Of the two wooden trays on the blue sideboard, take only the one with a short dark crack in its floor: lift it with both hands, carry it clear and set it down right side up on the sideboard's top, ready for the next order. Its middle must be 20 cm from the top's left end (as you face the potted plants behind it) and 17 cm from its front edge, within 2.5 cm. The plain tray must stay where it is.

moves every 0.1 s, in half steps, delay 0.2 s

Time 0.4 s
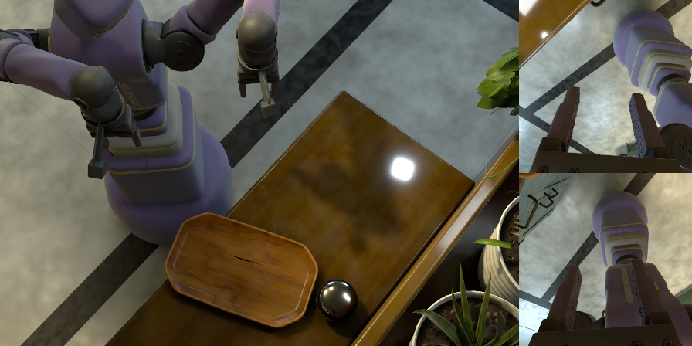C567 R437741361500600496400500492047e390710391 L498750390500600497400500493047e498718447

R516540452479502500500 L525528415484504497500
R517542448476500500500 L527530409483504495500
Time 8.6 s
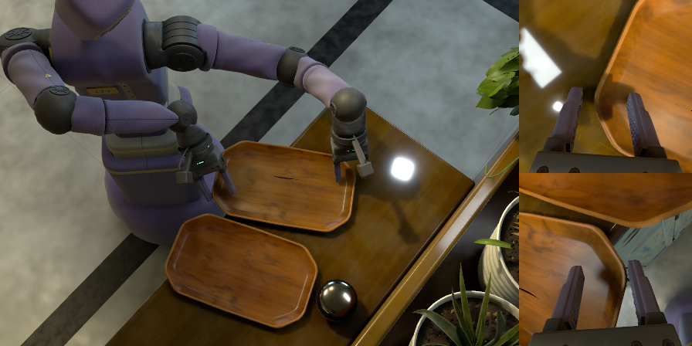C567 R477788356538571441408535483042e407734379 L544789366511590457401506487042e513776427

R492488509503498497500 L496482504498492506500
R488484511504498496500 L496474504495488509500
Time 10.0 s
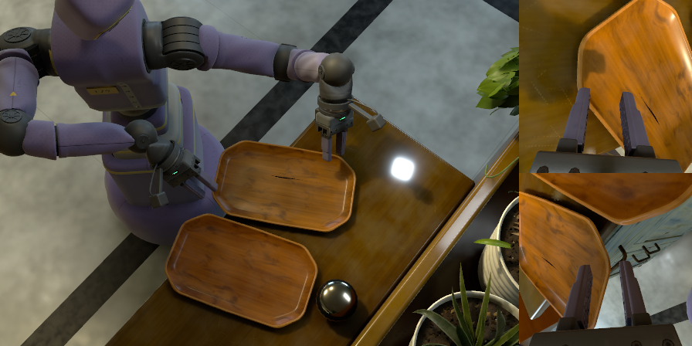C567 R471785357567568472426564480026e384738368 L534781377502579439429458444026e510785436

R493502502519486479500 L479496521487476521500e487516523
R493500502520486480500 L479496521487476521500e486516525
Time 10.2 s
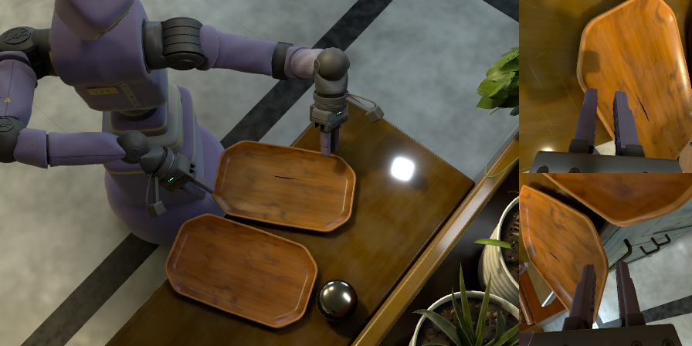C567 R470786357574565480432571481019e381742366 L531781379502576435439450439015e508787439

R496500502520486480500 L479498521489474522500e485514526
R497500503519486479500 L480502520490474520500e483514528
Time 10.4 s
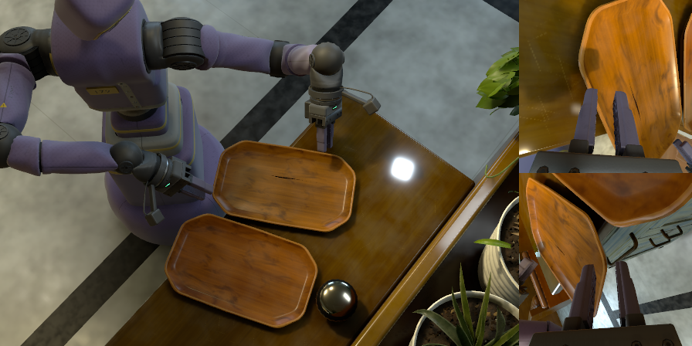C567 R470786357580559492441579484019e377745365 L529781381503572431452440436015e506789442

R496500504519486479500 L483504517488476519500e480518522
R496500504516486482500 L487508512487476521500e478522513
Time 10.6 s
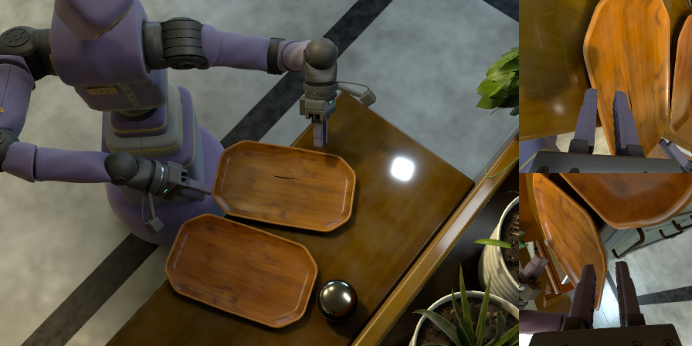C567 R470786357584554498446583486019e375749365 L527781383504571429460436434015e504791445

R496498504513490485500 L492510509488476519500
R496500504511492488500 L496510504491480516500
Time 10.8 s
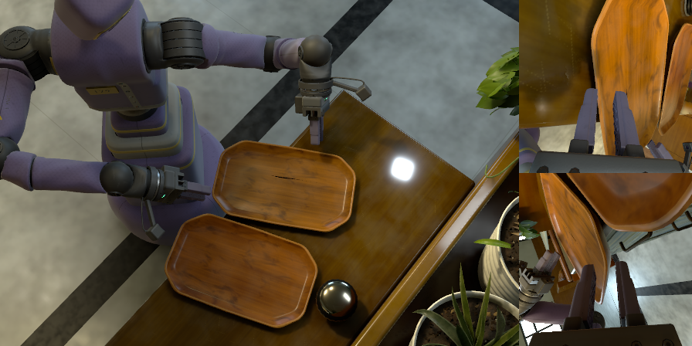C567 R470786357588548506453587489019e373757364 L526782384505567426472430434015e501794447

R497500503508494491500 L497506503494486513500
R497498503505496494500 L499504501496492507500
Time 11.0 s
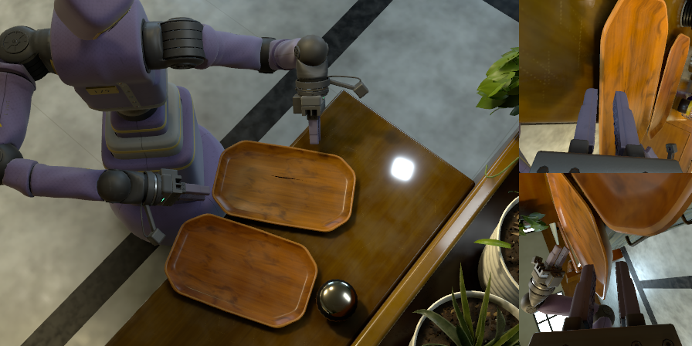C567 R469786357589544510457590492019e372762364 L526784385507565424482426435015e499796447

R499498504 L499500501497496503500
hold
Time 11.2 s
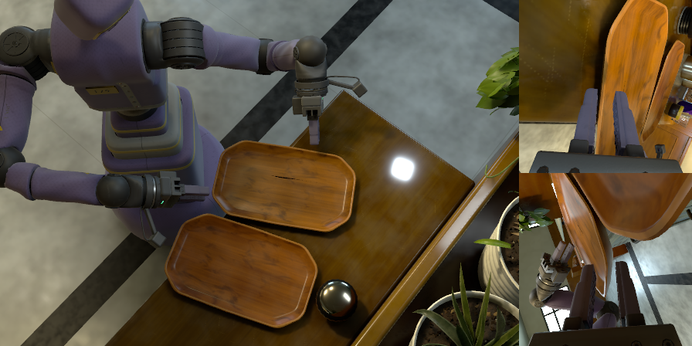C567 R469786357590541513459591493019e372765364 L526784385508564424487425436015e498797447

hold
hold
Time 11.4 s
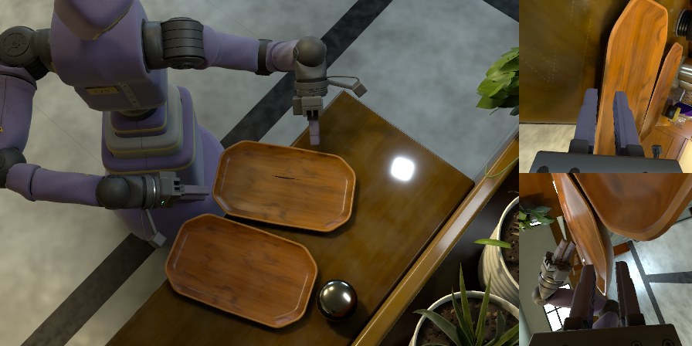C567 R469786357590541513459591494019e372765365 L526784385508564423487424436015e498797447

hold
R497498503
R496496504 L496498504
hold
R496498504
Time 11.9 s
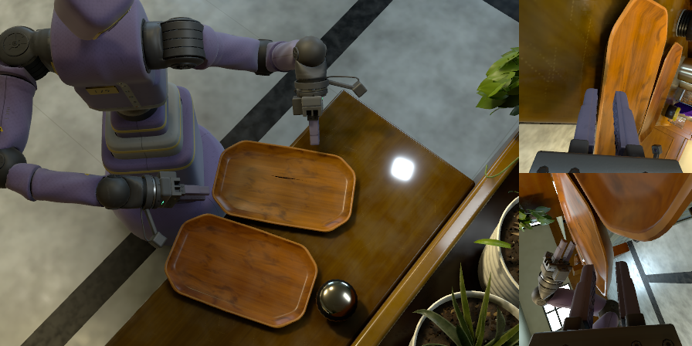C567 R469786357590541513459591494019e372765364 L526784385508564423487424436015e498797447

hold
hold
